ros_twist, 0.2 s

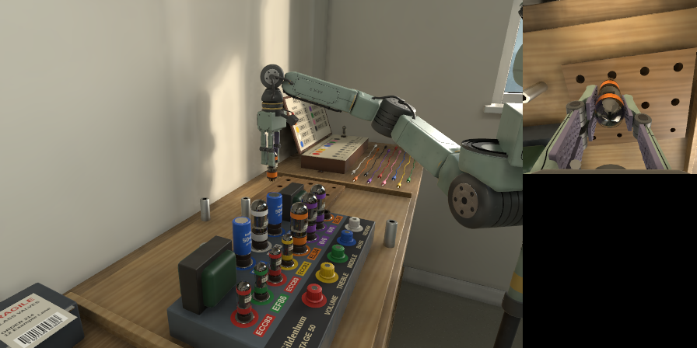R 779 -154 149, 0 0 -100, -13 -99 0, 31. Base. Camera 339 727 432, 45 -83 -32, -88 -47 -1

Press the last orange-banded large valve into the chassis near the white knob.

twist: {linear: {x: -0.122, y: 0.092, z: 0.165}, angular: {x: 0.00, y: 0.00, z: 0.00}}
gripper: {position: 0.000}
cmd_vel: {linear: {x: 0.000, y: 0.000}, angular: {z: 0.00}}
